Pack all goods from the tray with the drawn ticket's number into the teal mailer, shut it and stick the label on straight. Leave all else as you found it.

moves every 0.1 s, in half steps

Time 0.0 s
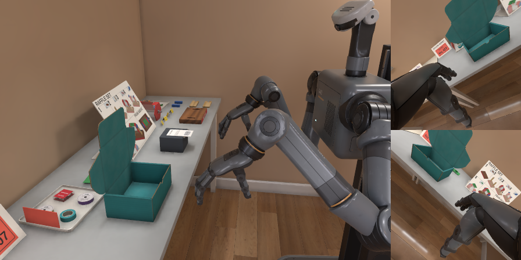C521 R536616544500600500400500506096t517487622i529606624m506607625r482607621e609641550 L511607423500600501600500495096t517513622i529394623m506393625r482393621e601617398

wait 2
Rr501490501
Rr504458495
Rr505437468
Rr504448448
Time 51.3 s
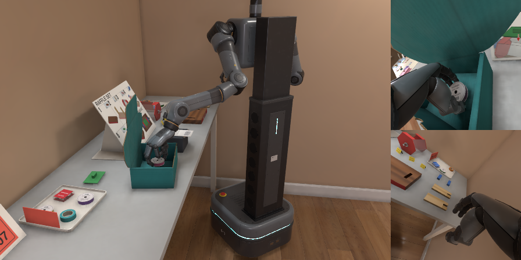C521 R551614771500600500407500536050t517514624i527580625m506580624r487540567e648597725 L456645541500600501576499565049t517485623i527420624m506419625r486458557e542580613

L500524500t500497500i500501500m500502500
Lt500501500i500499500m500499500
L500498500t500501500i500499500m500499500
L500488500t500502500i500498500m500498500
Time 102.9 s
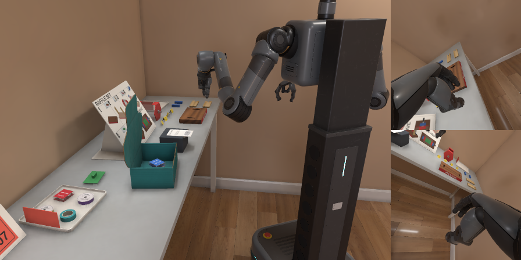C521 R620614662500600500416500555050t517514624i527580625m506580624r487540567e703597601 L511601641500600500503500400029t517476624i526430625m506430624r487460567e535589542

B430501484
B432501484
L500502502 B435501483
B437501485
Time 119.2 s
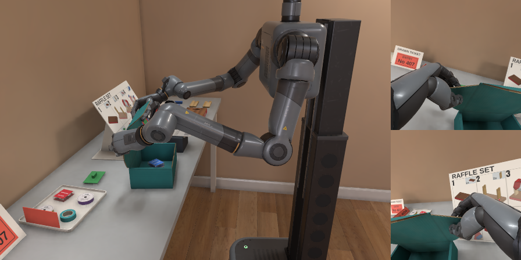C521 R435605569479564426404501527015t517532623i525562625m506564625r487540566e547579642 L434604493481564574597500524015t517469623i525437625m506436625r487460567e555599470

Rt500502500i500497500m500496500r500500501 Lt500498500i500503500m500503500r500500501
Ri500499500m500499500r500501500 Li500501500m500501500r500500501
Rt501504499i500498499m500498499r500500498 Lt500497500i500502500m500502500r500500499
Rt500498501i500501500m500501500r500500501 Lt500502500i500499500m500499500r500499500
Rt500503499i500498500m500498500r500499500 Lt500496499i500502500m500502500r500500499
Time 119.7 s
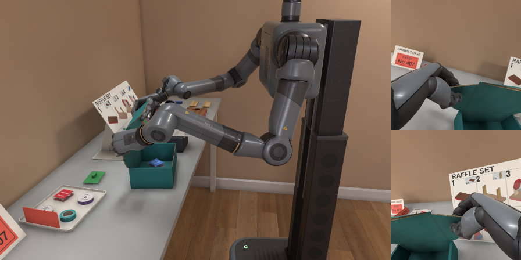C521 R435605569479564426404501527009t517535623i525560624m506561624r487540566e547579642 L434604493481564574597500524009t517465623i525440624m506439624r487459566e555599470

Rt501507498i500496499m500495499r500500498 Lt500502501i500500501m500501501r500500501
Rt501513496i499493498m500493498 Lt500498500i500501500m500501500
Rr500500497 Lt501492498i500504499m500504499r500500498
Rt501507498r500500497 Lt500499500i500502500m500503500r500500501
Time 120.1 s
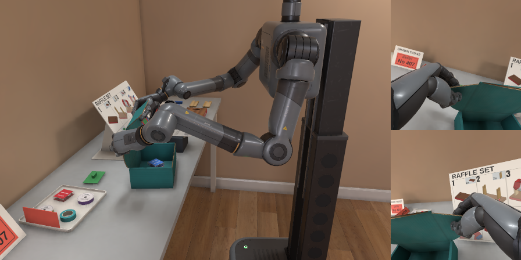C521 R435605569479564426404501527000t517540621i524555623m506558623r487540563e547579642 L434604493481564574597500524002t518461622i524443624m506441624r487460565e555599470

Rt501507498m500495498 Li500501500m500501500r500500501
Rt501508497i500496499m500494498r500500497 Lt500497499i500502499m500502499r500500499
Rr500500497 Lt501490496i500505498m500505497r500500497
Lt501492497i500504499m500504498
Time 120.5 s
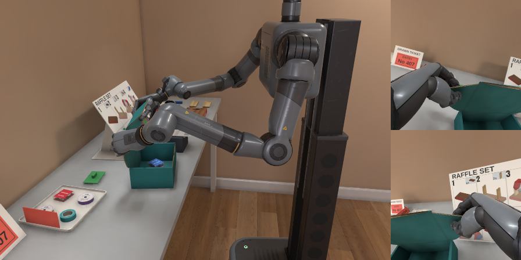C521 R435605569479564426404500527000t517540622i524555623m506557623r487540559e547579642 L434604493481564574597500524000t517460622i524445623m506442624r487460564e555599470

Rt501509497i500496499m500494498r500501498 Lt501490496i500505498m500505497r500500497
Rr500501498 Lt501491497r500500497
R502500500500502500500 L502500500500498500500t501490497m500506498
R504500499500504500500 L504500501500494500500r500500497
R512500498500512500500t502510497i500496499r500502499 L512500502500488500500e524504502
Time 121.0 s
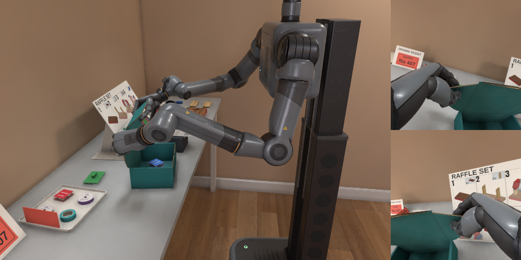C521 R435605569478564427404500529000t517540622i524554623m506557624r487541557e548580641 L435604493480564574596500526000t517459622i524445623m506442624r487460561e556599471

R521500495500520500500 L521500505500482500500i500505499r500499497e539506498
R526500490500524500500 L527500506500476500500e546508503
R529500486500526500500i500495498m500493497 L529500511502472500500e547508511
R529502482500530500500 L528500517502472500500i500506498m500507497r500499498e547508522
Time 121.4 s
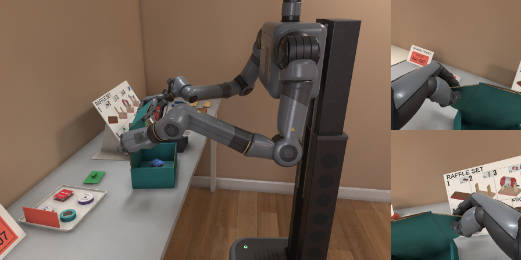C521 R440605568466565432410500544000t517541622i524554624m506558624r486543556e556588634 L439605493467565569590500543000t516459622i524445624m506442624r487459558e565600472

R528502478498530500500 L527500522502472500500e544508531
R526500474498528500500e527534444 L526500526502472500500e539506537
R525502470500526500500e521526447 L524500530502474500500e534504538
R521502469500524500500i499492498 L519502531502476500500e529502535
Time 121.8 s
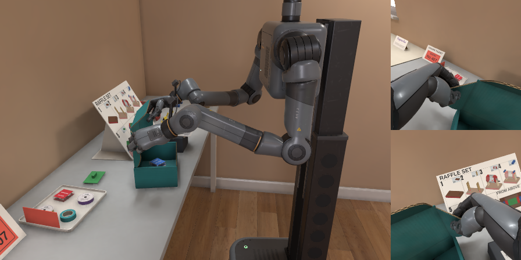C521 R445605565452565441422500563000t518541622i524557624m506555623r486543556e562596623 L445605496454565561580500560000t516458622i524444624m506443624r486458556e574602478

R519504469500522500500 L517504531502478500500e524500530
R517506468500518500500t500511496i499491497m500498499 L516504529502480500500e520500527
R517508468498516498500 L516506529500484500500t503491497i499509497m500504498r500499500e518500527
R517510470498510500500 L514510529502490500500e519498523
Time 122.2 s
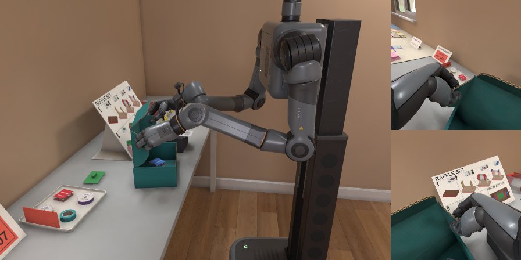C521 R448605561443564449433500575000t519540623i525558625m506554623r486543556e565599613 L448605501445564553569501572000t517460622i524443625m506445623r486458556e579602484

R519512471498506502500 L514512525504492503500e520498513
R521516473496504501500 L517516521504494503500t501489496i499509497m500501500e523498506
R521520473494500501500 L519520521504498503500e525496498
R524526475493496503500t498510496 L519526519506502503500e529494484
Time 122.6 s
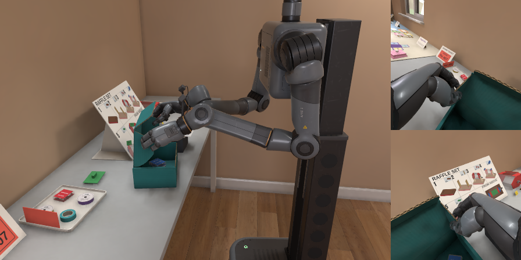C521 R452607559437562452439499579002t519540622i525561625m506557624r486543556e569601609 L452607504439562550564501577001t519460623i525440625m506444623r486457556e584601486

R526534478493494505500 L522532518508504503500e531494472
R525538480493494503500t500511496i499487496m500493497 L520538513508504503500e530494466
R523542481494494501500 L518542511508504503500e526492464
R521546483494492501500 L517546511506506501500e524492465
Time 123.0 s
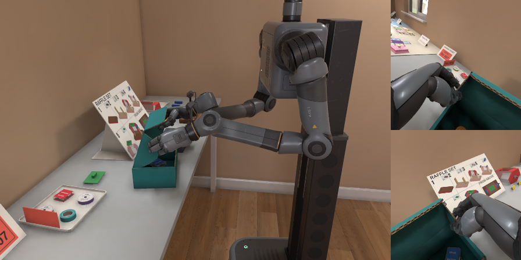C521 R458612558434557451440499580005t518539622i525564626m506559625r486543556e577601610 L458611504436556552563501577003t519461623i525439626m506443624r486457556e592599481

R519546485494492501500 L515548510506506501500t499489496i499513496e519492469
R516544488494492501500 L513544508506504503500e515492472
R514542490494494501500 L513544508506504501500e510492473
R509534491494494501500 L509536507504506501500e506494477
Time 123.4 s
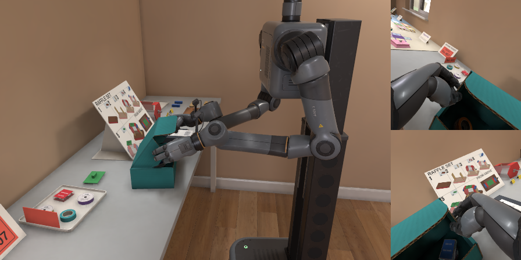C521 R462619557432553449439499579006t518539623i525564626m506559625r486543556e582600611 L462619504434552553563501578006t517463623i525438626m506442624r486457556e596597477

R506528491 L505528507e501498480
R503518492 L501520506502506498500e497500483
hold
hold
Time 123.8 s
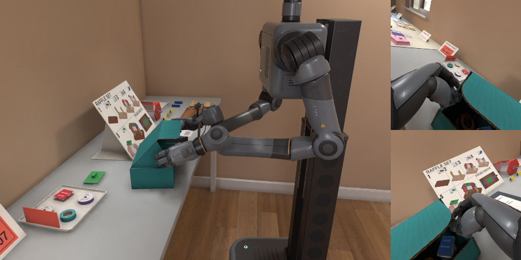C521 R463622557432551448439499579007t517538623i525564626m506559625r486543556e584600611 L463622504433551554564501577006t517463623i525438626m506442624r486457556e597597476

R499508492t501511496i499486496m500492497 L497508506501498496500t502487496i499514495m500503499e494500499
R499508492498494498500t501508498i499490498m500494498 L497508506501490496500t501490497i499513496m500501500e496502514
R499510494t500503499i500497499m500498499 L499510506500482498500t501492497i499511496e498504526
R499512494t500499500i500501500m500501500 L501510506500476498500t501494498i499510497m500499500e496504528
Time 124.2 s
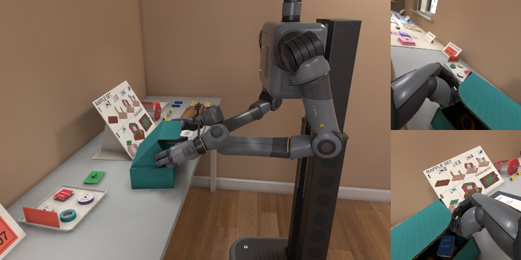C521 R463622557432551448439499579008t517537623i525564626m506559625r486543556e584600611 L463622505429551548556501583004t516462623i525439625m506443624r486457556e598597480

Ri500501500m500502500 L499508504500478498500t502495499i499509497e493504521
R501506496t500499500i500502500m500502500 L498506502500484498500t502498500i499508498m500502499e490504511
Rt500498500i500502500m500503500 L498504502500490500500m500502499r500501501
R500502498t500494500i500504499m500506500r500499502 Lt501498499i499506498
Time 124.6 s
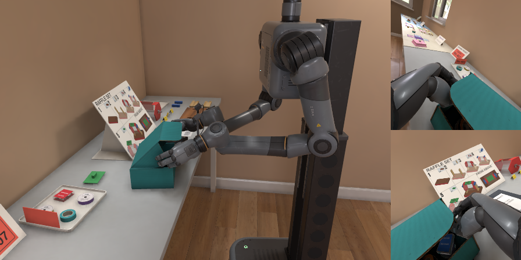C521 R463623557433552446437500578013t517535623i525568626m506562625r486543556e584600612 L463623505423551538545500589003t518462623i525442625m506444624r486457556e597598484

R500500500t500488500i501508498m500511499r500499505 Lr500501502
R502498500t500489501m500509500r500499505
R505496505t500492501r500499505
R510494512t500496500i500499500r500499505 Lt500497500i500504499r500500501
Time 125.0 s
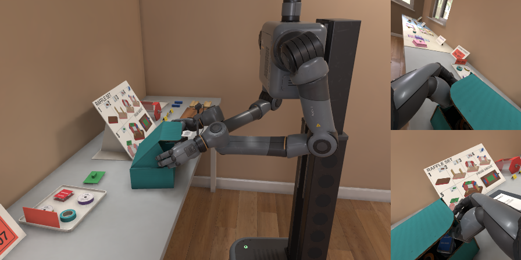C521 R464623557434552446437500578033t517524624i526575624m506572625r487542562e585600612 L463623505423551538545500590003t518463623i524442625m506444623r487458558e596598484

R519484523r500499504
R527476533t500497500i500499501m500502500r500499503
R535472534507492505500t500497500i500501500
R540468531518484511500t500497500
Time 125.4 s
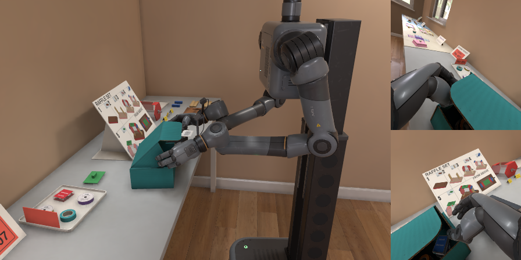C521 R470618563434552445435498576036t517521624i526574625m506573625r487540566e591597618 L463623505423551538545500589003t518463623i524442625m506444623r487458559e596598484

R539462524530474517500m500501500r500500501
R540458518537464522500t500498500i500502500m500502500e519454586
R540458516543460525500t500497500i500503500m500503499e514446589
R540458516542460527500i500502500e513440583
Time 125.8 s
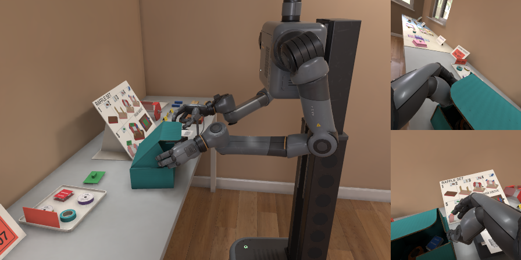C521 R479609567439557445422469554041t517518623i526576625m506576625r487540567e596588635 L463623505423551538545500589003t518463623i524442625m506444623r487458559e596598484

R540458516542460527500
R538460514541462525500m500501500
R531468511533468519500
R523476508524476514500
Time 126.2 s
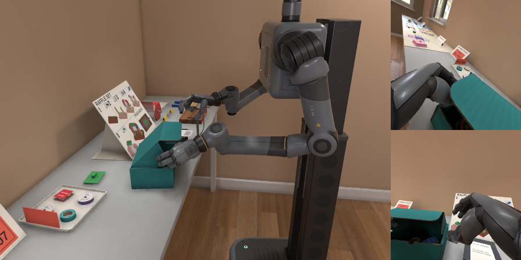C521 R487601570443563447420443518044t517517623i526577625m506577624r487540567e599575649 L463623505423551538545500589003t518463623i524442625m506444623r487458559e596598484

R512488504511488506500
hold
hold
hold
hold
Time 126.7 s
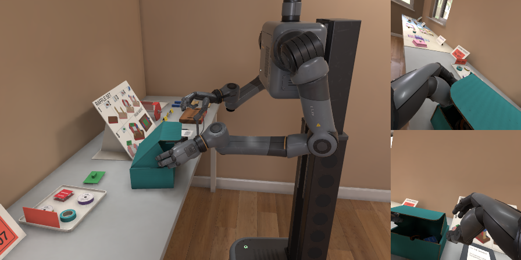C521 R489600570445565447420441511044t517517623i526577625m506577624r487540567e599572652 L463623505423551538545500589003t518463623i524442625m506444623r487458559e596598484

R500500474507488505500
R501502445518476513500e462516500
R497504415527464521500e438526498
R499504392533454523500e416532493
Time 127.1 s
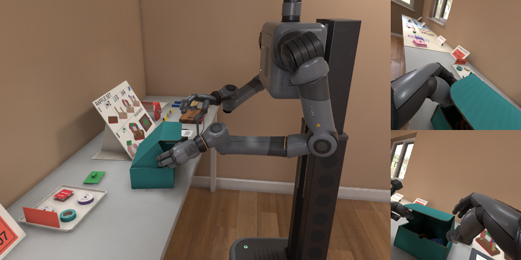C521 R489600560447566447426434491044t517516623i526577625m506577624r487540567e591575651 L463623505423551538545500589003t518462623i524442625m506444623r487458559e596598484

R501502381536450526500e392526491
R501502381537450524500e365510495
R492506399529460519500e364498490
R482510422520474513500e385494482
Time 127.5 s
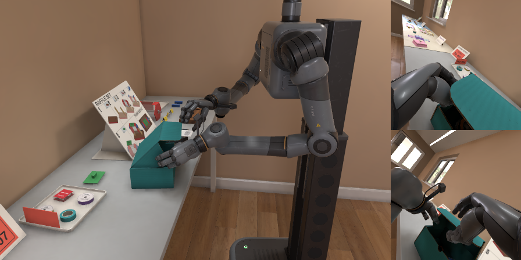C521 R488602536453571448447430452044t517516623i526577625m506577624r487540567e565578649 L463623505423551538545500590003t518463623i524442625m506444623r487458559e596598484

R475508441509488506500e417502473
R471508453502496500500e442510469
R470512461e459514467 Lt499498499r500500501
R469514467e471516467
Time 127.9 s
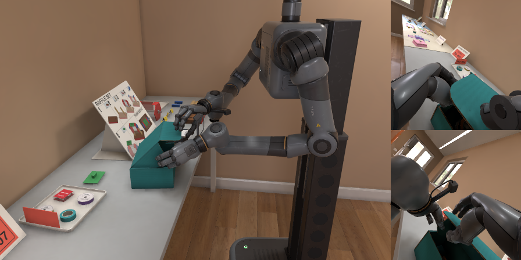C521 R482604525454572448452431446044t517516623i526577625m506577624r487540567e551580643 L463623505423551538545500590003t518463623i524442625m506444623r487458559e596598484

R479520478500500500500e490518472
R489524490e509522479
R496524497e519520485
R498518500e518516489
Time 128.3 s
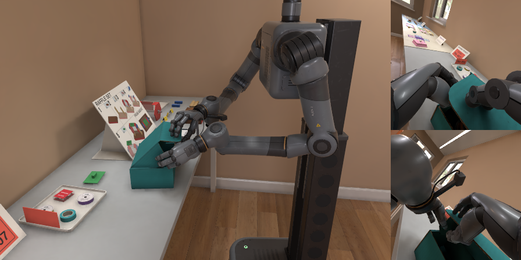C521 R479608521454572448452431446044t517516623i526577625m506578624r487540567e551584638 L463623505423551538545500590003t517463623i524442625m506444623r487458560e596598484

R500510500e511508494
Rm500499501e504504499
hold
hold
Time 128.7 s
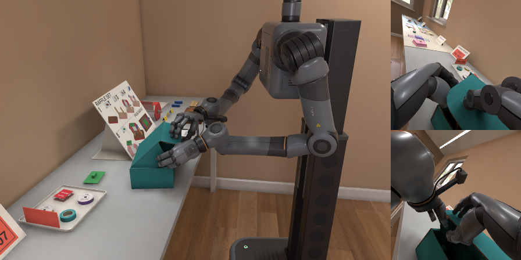C521 R479610522454572448452431446044t517516623i526577625m506578625r487540567e553586637 L463623505423551538545500589003t517463623i524442625m506444623r487458560e596598484

R498502500 Li500503499
Lt500499500i500501500e498500488
Rm500498500 Lt500501500i500499500m500499500
Lt500502500i500499500m500498500e496500485
